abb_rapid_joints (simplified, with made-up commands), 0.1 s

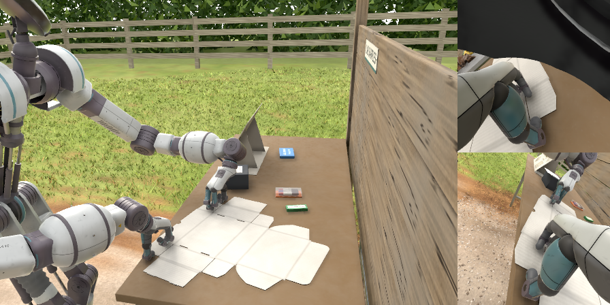R joints 46 53 -63 119 55 -44 -9, 484 -90 0, 2 6 -100, 42 91 6, 30, tips 24 22 133, 25 91 134, 9 54 93. L joints 49 33 -31 79 83 -96 -92, 636 227 1, -2 -6 -100, 41 91 -6, 31, tips 24 -21 134, 25 -91 135, 9 -55 93. Torso joints 518. Base. Camera 864 -1166 758, -11 93 -34, 99 11 -3
T_ROB_R: MoveAbsJ [45.7,53.4,-62.5,119.0,55.4,-43.9,-9.5], v10, fine, tool0;
T_ROB_R: g_MoveTo 29.9;
T_ROB_R: Set_thumb [24.3,22.5,133.3];
T_ROB_R: Set_index [24.7,91.2,134.4];
T_ROB_R: Set_middle [8.5,54.4,93.3];
T_ROB_L: MoveAbsJ [48.7,33.2,-31.4,79.1,82.8,-95.8,-91.7], v10, fine, tool0;
T_ROB_L: g_MoveTo 31.2;
T_ROB_L: Set_thumb [23.9,-21.3,134.0];
T_ROB_L: Set_index [24.7,-91.2,135.0];
T_ROB_L: Set_middle [8.8,-54.6,93.1];
Set_torso [518.4];
Set_base [0.0,0.0,0.0];

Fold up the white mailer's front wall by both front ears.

T_ROB_R: MoveAbsJ [45.8,52.7,-62.6,118.4,55.0,-43.8,-9.4], v40, fine, tool0;
T_ROB_R: Set_thumb [24.0,23.7,133.4];
T_ROB_R: Set_index [23.9,94.4,136.3];
T_ROB_R: Set_middle [8.5,53.6,92.8];
T_ROB_L: MoveAbsJ [48.6,32.7,-31.5,79.1,83.0,-95.7,-91.6], v80, fine, tool0;
T_ROB_L: g_MoveTo 17.8;
T_ROB_L: Set_thumb [24.1,-24.4,133.9];
T_ROB_L: Set_index [24.2,-93.1,135.8];
T_ROB_L: Set_middle [8.3,-54.6,93.0];
Set_torso [517.5];
Set_base [0.1,0.0,0.0];
